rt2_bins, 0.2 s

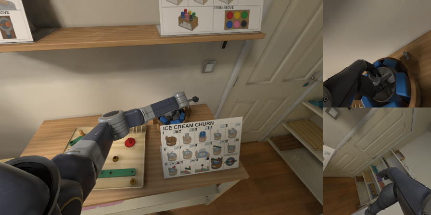R 357 -402 1279, 26 -33 -91, 89 -29 36, 96, tips 15 -12 123, 21 106 124, 4 106 125, -13 107 122, -28 104 102. L 676 114 1005, 2 2 -100, -85 -53 -2, 16, tips 15 -32 124, 23 -63 125, 6 -63 125, -11 -43 56, -22 -42 51. Base. Camera 113 21 1598, 69 20 -69, 28 -96 0

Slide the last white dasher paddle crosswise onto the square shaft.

0 128 128 128 128 128 128 0 128 128 128 128 128 128 128 128 128 128 128 128 128 128 128 128 128 119 127 128 125 251 128 130 129 129 127 129 128 127 128 128 128 128 128 128 128 128 128 128
